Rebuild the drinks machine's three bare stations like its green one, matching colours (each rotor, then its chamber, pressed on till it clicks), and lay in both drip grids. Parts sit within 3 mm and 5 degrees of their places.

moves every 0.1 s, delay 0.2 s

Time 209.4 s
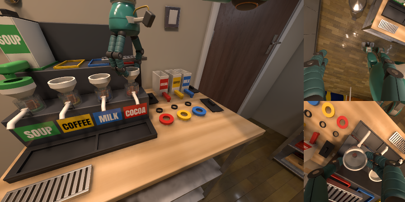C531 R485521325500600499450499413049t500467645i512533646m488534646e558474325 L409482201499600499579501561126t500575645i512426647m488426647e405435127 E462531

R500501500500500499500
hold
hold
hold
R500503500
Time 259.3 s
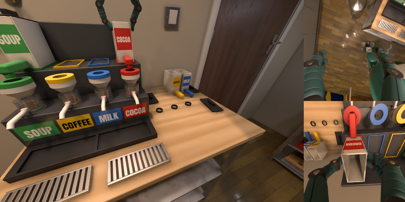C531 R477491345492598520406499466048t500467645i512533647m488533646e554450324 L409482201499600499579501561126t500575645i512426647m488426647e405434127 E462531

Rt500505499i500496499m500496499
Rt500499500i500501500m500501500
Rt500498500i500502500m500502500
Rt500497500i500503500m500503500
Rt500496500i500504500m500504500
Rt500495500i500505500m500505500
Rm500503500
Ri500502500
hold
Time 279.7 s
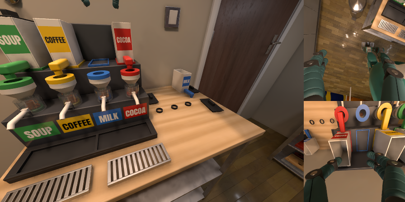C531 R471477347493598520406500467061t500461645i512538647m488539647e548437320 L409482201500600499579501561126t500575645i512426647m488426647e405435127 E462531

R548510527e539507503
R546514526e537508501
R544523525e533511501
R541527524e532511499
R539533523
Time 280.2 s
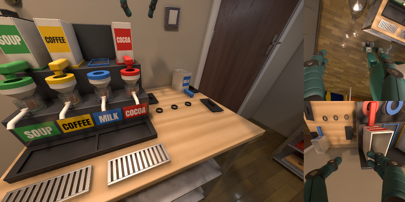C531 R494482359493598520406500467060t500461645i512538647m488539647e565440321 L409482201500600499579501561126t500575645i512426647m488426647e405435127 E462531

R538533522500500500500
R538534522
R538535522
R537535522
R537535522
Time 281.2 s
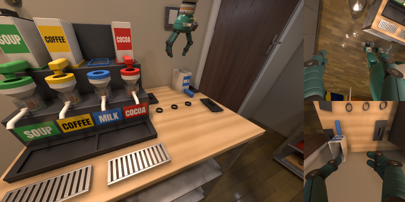C531 R536517383493598519406500467060t500461645i512538647m488539647e590452317 L409482201499600499579501561126t500575645i512426647m488426647e405434127 E462531

R525523515
R516515510
R507507505
hold
R500500500
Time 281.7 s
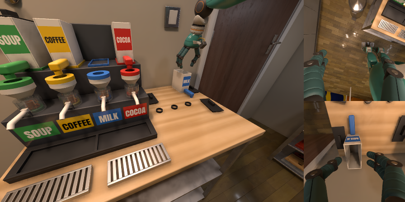C531 R551531392493598520406500467060t500461645i512538647m488538647e591459318 L409482201499600499579501561126t500575645i512426647m488426647e405435127 E462531

hold
hold
R499508500
R499516500
R499521500
R499520500500499500500
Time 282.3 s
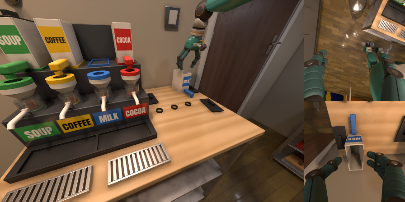C531 R551535392493598520406500467060t500461645i512538647m488538647e591460318 L409482201499600499579501561126t500575645i512426647m488426647e405435127 E462531

R499519499
R500515500500500500500
R501508500
R500503500
hold
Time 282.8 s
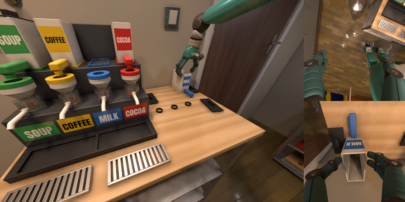C531 R551543392493598519406500466060t500461645i512538647m488538647e590464319 L409482201499600499579501561126t500575645i512426647m488426647e405435127 E462531

Rt500504500i500496500m500496500
Rt500505500i500495500m500495500
Rt500505500i500495500m500495500
Rt500505500i500495500m500495500
Rt500501500i500499500m500495500
Rt500504499i500497499m500497499
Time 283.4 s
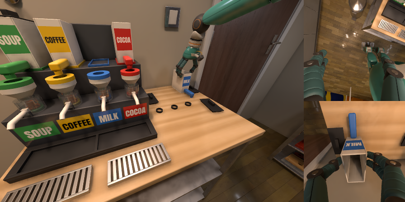C531 R551544392493598520406500466053t500464646i512534647m488535647e590464319 L409482201499600499579501561126t500575645i512426647m488426647e405435127 E462531

Rt500512497i500491498m500492498
Rt500519495i500486497m500487497
Rt500521495i500485497m500485497
Ri500484497m500484497
Rt500520495
hold
Ri500483496
R500498500
R498492498
R494483495e502488499
R488472488
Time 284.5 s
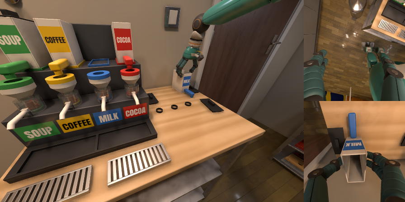C531 R551543392493598519406500466048t500467645i512532647m488533647e590464319 L409482201499600499579501561126t500575645i512426647m488426647e405435127 E462531

R482463482
R477458479
R475457478
R476457478
R475456478
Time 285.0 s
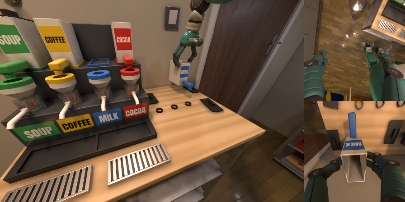C531 R541523383493598520406500466048t500467645i512532646m488533647e593454316 L409482201499600499579501561126t500575645i512426647m488426647e405434127 E462531

R475456478
R475457477e494484499
R475458477
R474457477
R474457478
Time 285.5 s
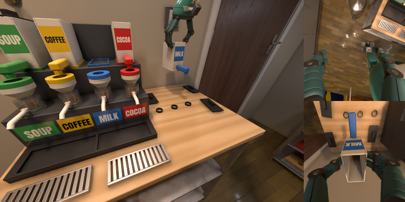C531 R527500371493598520406500467048t500467645i512532646m488533647e591446315 L409482201499600499579501561126t500575645i512426647m488426647e405435127 E462531

R474456479
R473457479
R472458478
R472459478e475482502
R471459479
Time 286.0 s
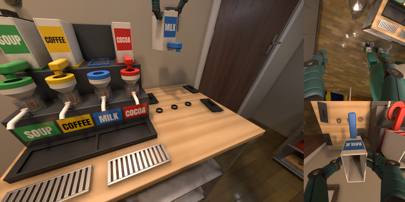C531 R513477360493598520406500466048t500467645i512532646m488533647e582440317 L409482201499600499579501561126t500575645i512426647m488426647e405435127 E462531

R468461478
R466464478
R463469477
R460475476
R457483475e461485494
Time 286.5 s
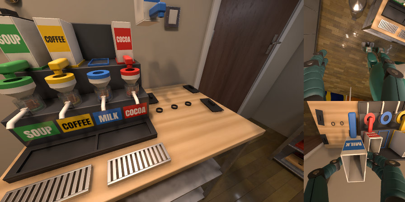C531 R496459353493598519406500466048t500467645i512532646m488533647e565432322 L410483205499600499579501562126t500575645i512426647m488426647e407436131 E462531

R455490474e462482490
R454500475e463487490
R454510477e463496492
R459520483e468505496
R466528490e474510499
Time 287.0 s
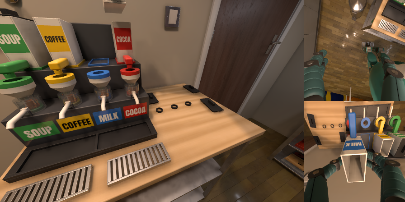C531 R472456339493598519406500466048t500467645i512532646m488533647e544425318 L410483205499600499579501562126t500575645i512426647m488426647e407436132 E462531

R474539499e481517504
R480544506e487519506
R486547510500499500500e492521507
R490542511e496520507
R495532510e499515506
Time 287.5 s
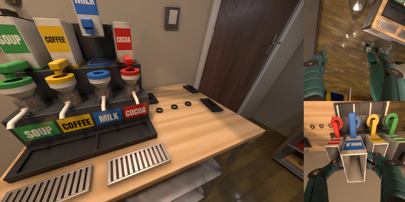C531 R458473334494598519406500466048t500467645i512532646m488533647e535431314 L409482201499600499579501561126t500575645i512426647m488426647e405434127 E462531

R498523507
R499509504
hold
hold
hold
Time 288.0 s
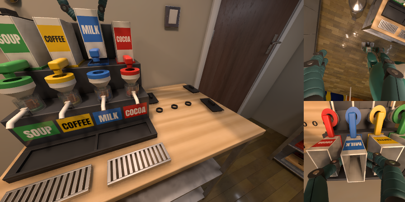C531 R457487342493598519406500465048t500467645i512532646m488533647e534439321 L410483205499600499579501562126t500575645i512426647m488426647e407435131 E462531

hold
R501502498503501504500
R502504497505502507500
R503505498504502507500
R503506498503501505500
R502506498
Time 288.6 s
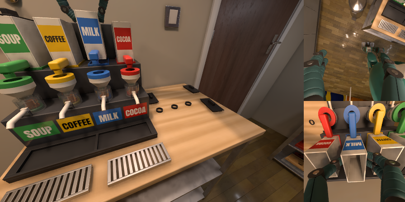C531 R457488342487596524406496467048t500467645i512532646m488533647e539439323 L411483205500600499579501562126t500575645i512426647m488426647e407435131 E462531

R502505498
R502503497
R504501495
R505500496
R504500498
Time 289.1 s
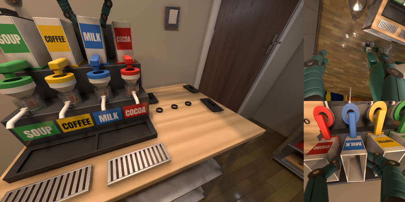C531 R458491341485595526406494467048t500467645i512532646m488533647e542440324 L410483205499600499579501562126t500575645i512426647m488426647e407435131 E462531

R501500501499500498500
R497501502497500496500
R495502503497500495500
R495503502497500495500
R496502502498500496500
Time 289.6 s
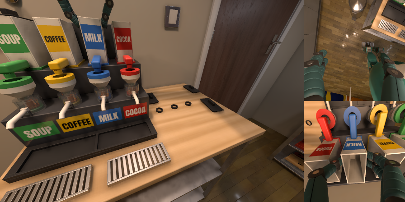C531 R459491340487596524406495467048t500467645i512532646m488533647e541440324 L410483205499600499579501562126t500575645i512426647m488426647e407435131 E462531

R497502502
R498501501500500499500
hold
hold
R500500500
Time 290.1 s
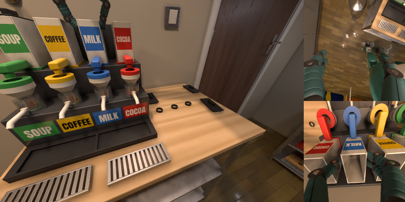C531 R457492341492597521406499467048t500467645i512532646m488533647e535441323 L410483205499600499579501562126t500575645i512426647m488426647e407435131 E462531

Rt500515497i500488498m500488498
Rt500505499i500496499m500496499
Rt500499500i500501500m500501500
Rt500498500i500502500m500502500
Rt500497500i500503500m500503500
Rt500496500i500504500m500504500
Rt500495500i500505500m500505500
hold
Rm500502500
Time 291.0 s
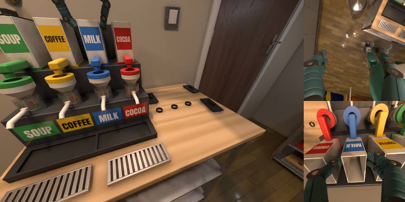C531 R457492341492597521406500467056t500463645i512536647m488536647e535441323 L410483205499600499579501562126t500575645i512426647m488426647e407435131 E462531

hold
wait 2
R500492500
R502483501
R507476504
R515474508t500504500i500496500m500496500
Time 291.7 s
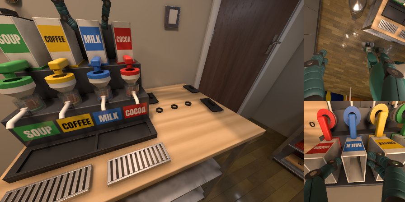C531 R457491341492597521406500467063t500460645i512539647m488539647e535441323 L410483205499600499579501562126t500575645i512426647m488426647e407435131 E462531

R528477515499500499500t500512500i500488500m500488500e523488501
R541483521498501499500t500512500i500488500m500488500e534491504
R548489524t500512500i500488500m500488500e540498506
R550495525498501499500t500502500i500498500m500498500e542502505
R550503525t500509498i500493498m500493498e542503503
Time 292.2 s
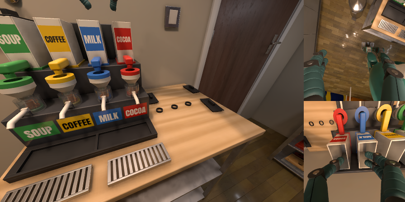C531 R470477344493598520405500469042t500470645i512529647m488529647e549435319 L409482201500600499579501561126t500575645i512426647m488426647e405434127 E462531

R549513524499501499500t500501500i500499500m500498500e541508503
R544520522t500508498i500493499m500493499e538511502
R540527521t500500501i500499501m500499501e533512501
R534534519499500500500t500504499i500497499m500497499e529514500
R529543517t500511497i500492498m500492498e523514500
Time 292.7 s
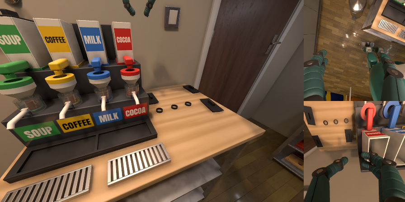C531 R496483357494598518405500470027t500478644i512522646m488522646e570439320 L409482201500600499579501561126t500575645i512426647m488426647e405434127 E462531

R520550514t500499501i500500501m500500501
R512553511500500499500i500502501m500502501
R504555508
R498556506
R495556505m500501500
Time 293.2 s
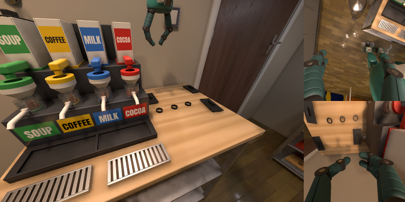C531 R508508364495598517405500470025t500479645i512521646m488520646e577449321 L409482201499600499579501561126t500575645i512426647m488426647e405434127 E462531

R492555503e487521506
R490553502e484521506
R489550502500501500500e483523505
R490545501e484523504
R490538501500500501500e486520502
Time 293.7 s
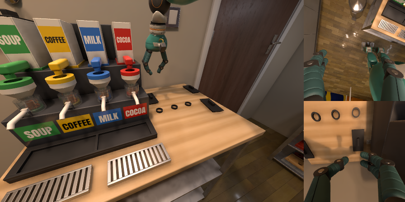C531 R504535366495598517405501470027t500477646i512522646m488522647e571458324 L409482201499600499579501561126t500575645i512426647m488426647e405434127 E462531

R492530500
R494522500500500500500
R497512499
hold
hold
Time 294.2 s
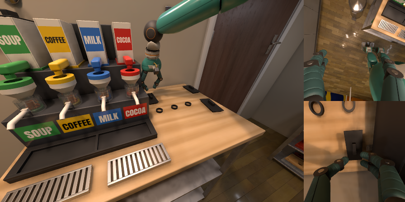C531 R500555366495599516404500470027t500477646i512522646m488522647e563469325 L409482201499600499579501561126t500575645i512426647m488426647e405435127 E462531

hold
hold
R500506500
R501513500
R502518499
R502518499
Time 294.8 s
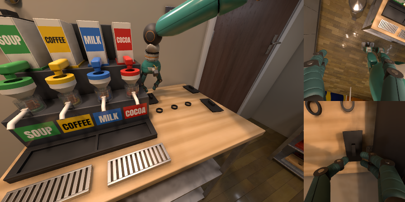C531 R500556366495599516405500470027t500477646i512522646m488522647e563470325 L409482201499600499579501561126t500575645i512426647m488426647e405435127 E462531

R500516500
R500513500
R500507500
hold
hold
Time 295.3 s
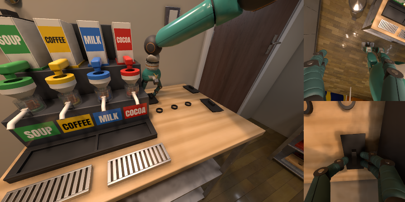C531 R500565366495599516405500470027t500477646i512522646m488522647e562475325 L409482201499600499579501561126t500575645i512426647m488426647e405435127 E462531

Rt500504500i500496500m500496500
Rt500505500m500495500
Rt500505500i500496500m500495500
Rt500505500i500496500m500495500
Rt500505500i500496500m500495500
Rt500505500i500496500m500495500
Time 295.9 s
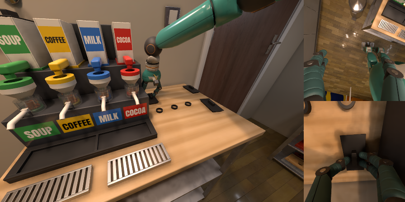C531 R500565366495599516405500470018t500482646i512518646m488517647e562475325 L409482201499600499579501561126t500575645i512426647m488426647e405435127 E462531

Rt500505500i500496500m500495500
Rt500501500i500496500m500498500
Ri500495500m500500499
Rt500505498i500498499m500496498
Rt500512495i500494497m500491497
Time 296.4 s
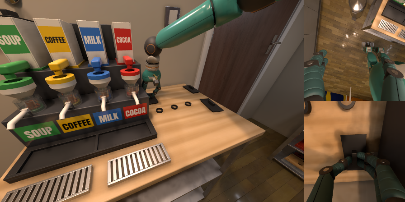C531 R500565366495599516405500470010t500486646i512513647m488513647e562475325 L409482201499600499579501561126t500575645i512426647m488426647e405435127 E462531

Rt500518491i500490495m500487495
Rt500518492i500488495m500486495
Rt500517492
hold
hold
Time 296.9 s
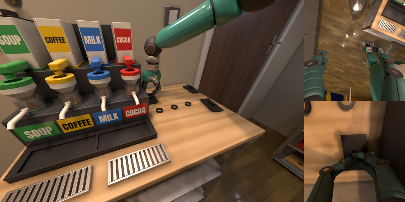C531 R500565366495599517404500470007t500489645i512513646m488512646e562475325 L409482201499600499579501561126t500575645i512426647m488426647e405435127 E462531

R501491500
R502481499
R503468499e510479501
R505459498e513474500
R506452498500499500500e516473498
R506449497e516474497
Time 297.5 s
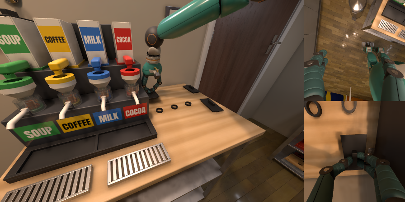C531 R502552365495598517404500470007t500489645i512513646m488512647e566467325 L409482201500600499579501561126t500575645i512426647m488426647e405434127 E462531

R506448496e514475496
R505448495e511477496
R502445496e509476495
R502448495e506478495
R500447495
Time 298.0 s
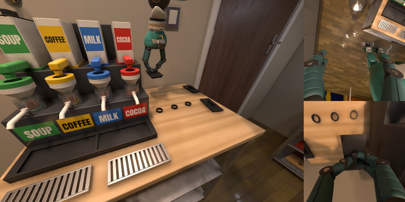C531 R504524363495598517405500469007t500489645i512513646m488512647e574453323 L409482201499600499579501561126t500575645i512426647m488426647e405434127 E462531

R498447494
R495448493
R491448493
R484450491
R478454489e478481498
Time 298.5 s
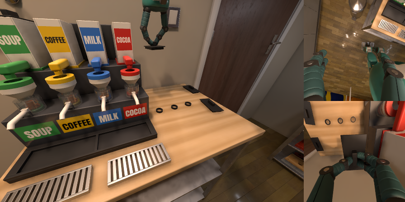C531 R502496360494598517405500469007t500489645i512513646m488512647e573444321 L409482201499600499579501561126t500575645i512426647m488426647e405435127 E462531

R471461487500499499500e471482498
R465469486e465486498
R457478485e460489497
R453486485
R450492485500499500500
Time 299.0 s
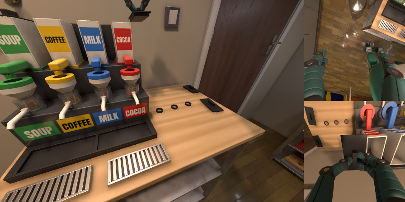C531 R486476353495599516405500469007t500489645i512513646m488512647e557435319 L409482201499600499579501561126t500575645i512426647m488426647e405434127 E462531

R449493484
R449498484500498500500
R449501485
R449504485e451502480
R450507484e451503476
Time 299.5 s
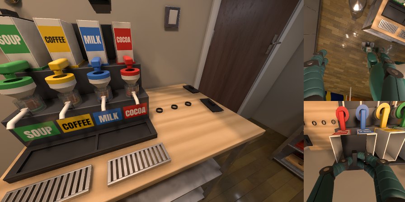C531 R458474345495599516406501466007t500489645i512513646m488512647e530435314 L409482201499600499579501561126t500575645i512426647m488426647e405434127 E462531

R452508485e451507472
R456508487e452510468
R467506490e461509469
R479504494
R490501498
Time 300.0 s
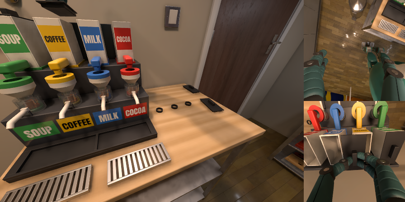C531 R435479342495599515406500466007t500489645i512513646m488512647e505439304 L410483205499600499579501562126t500575645i512426647m488426647e407435132 E462531

hold
hold
hold
hold
R499501502501499506500
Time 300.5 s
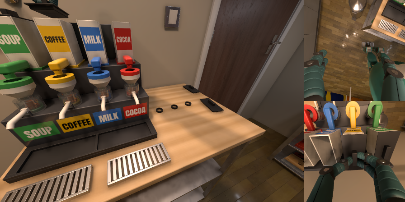C531 R432478337495599516406500466007t500489645i512513646m488512647e499439295 L409482201499600499579501561126t500575645i512426647m488426647e405434127 E462531

R499503503502498511500
R503505503501498512500
R504506500500499510500
R503505499500500506500t500515493i500487495m500486494
R501504498500500503500
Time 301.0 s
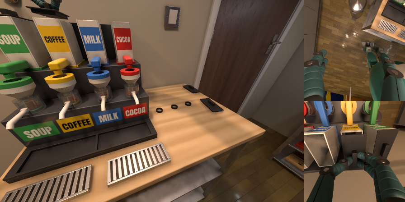C531 R432480338480596518408487464007t500489645i512513646m488512647e514439308 L409482201499600499579501561126t500575645i512426647m488426647e405434127 E462531

R503502498
R505502498
R503502499499500496500
R500503499499500492500
R496505499499500491500
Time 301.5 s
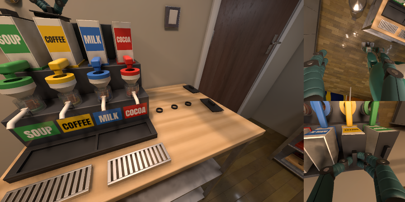C531 R434481337477596518408485464007t500489645i512512646m488512647e518439310 L409482201499600499579501561126t500575645i512426647m488426647e405434127 E462531

R495506500499500491500
R497505501
R498503501500500498500
hold
hold
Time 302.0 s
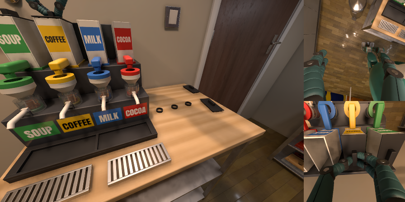C531 R432483344490598516407497464007t500489645i512512646m488512647e506440310 L409481208499600499579501562126t500575645i512426647m488426647e406434134 E462531

hold
Rt500513495i500490496m500489496
R500499500t500505498i500496498m500496498
R500497500t500499500i500501500m500501500
R499496500
Rt500499500i500501500m500501500
Rt500498500i500502500m500502500
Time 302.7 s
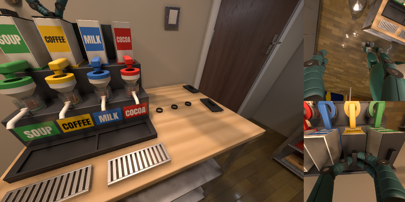C531 R432483338490598516407497464010t500487646i512514646m488513647e506441302 L409482201499600499579501561126t500575645i512426647m488426647e405434127 E462531

Rt500493500i500507500m500507500
Rt500492500i500507500
Ri500505500
hold
hold
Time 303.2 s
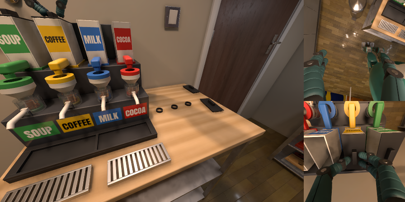C531 R432483338490598516407497464023t500480646i512520646m488519647e506441302 L409482201499600499579501561126t500575645i512426647m488426647e405434127 E462531

hold
hold
R503493501
R508486503
R518481507
R528481512500501499500t500499500i500501500m500501500
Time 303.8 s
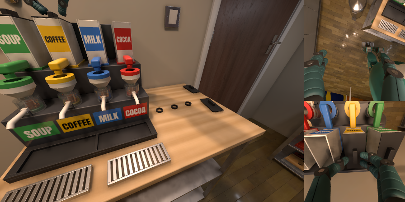C531 R434480338490598516407497464026t500478646i512521646m488521647e507439302 L409482201499600499579501561126t500575645i512426647m488426647e405434127 E462531

R538483517e536486519
R545487519e544488522
R550493521e549494523
R551500521500500499500e548499520
R550506521e547502517
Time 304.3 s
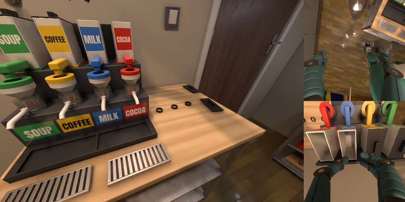C531 R451473345491598517406497465028t500477646i512522647m488521647e522434310 L409482201500600500579501561126t500575645i512426647m488426647e405434127 E462531

R549509521e547503514
R548513521
R548515520
R547516520
R546520520500501499500
